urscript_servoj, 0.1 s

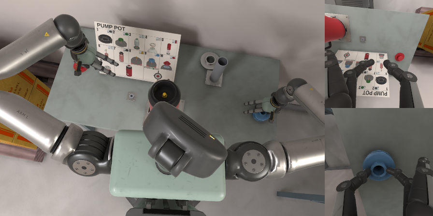R joints 97 83 -125 106 -63 -7 30, 373 -495 49, -1 -1 -100, 14 99 -1, 34, tips 0 -27 144, 23 92 138, 0 25 145, -23 94 137. L joints 143 56 -131 120 -81 26 48, 446 327 334, 1 -1 -100, 13 99 0, 20, tips 0 20 145, 23 -100 131, 0 -18 146, -23 -103 129. Torso joints 727. Base. Camera 0 15 1225, 30 1 -95, 5 -100 0
servoj([1.6954, 1.4473, -2.1861, 1.8581, -1.1034, -0.1265, 0.5175]) # right
rq_move(186) # right
set_thumb([0.000, -0.027, 0.144]) # right
set_index([0.023, 0.092, 0.138]) # right
set_middle([0.000, 0.025, 0.145]) # right
set_ring([-0.023, 0.094, 0.137]) # right
servoj([2.5031, 0.9810, -2.2934, 2.0895, -1.4099, 0.4458, 0.8324]) # left
rq_move(214) # left
set_thumb([0.000, 0.020, 0.145]) # left
set_index([0.023, -0.100, 0.131]) # left
set_middle([0.000, -0.018, 0.146]) # left
set_ring([-0.023, -0.103, 0.129]) # left
set_torso([0.727])
set_base([0.000, 0.000, 0.0000])

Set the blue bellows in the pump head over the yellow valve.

servoj([1.6939, 1.4460, -2.1871, 1.8564, -1.1009, -0.1244, 0.5161]) # right
rq_move(216) # right
set_thumb([0.000, -0.019, 0.143]) # right
set_index([0.023, 0.091, 0.139]) # right
set_middle([0.000, 0.014, 0.143]) # right
set_ring([-0.023, 0.090, 0.140]) # right
set_thumb([0.000, 0.020, 0.144]) # left
set_index([0.023, -0.103, 0.129]) # left
set_middle([0.000, -0.018, 0.147]) # left
set_base([0.000, 0.000, -0.0001])
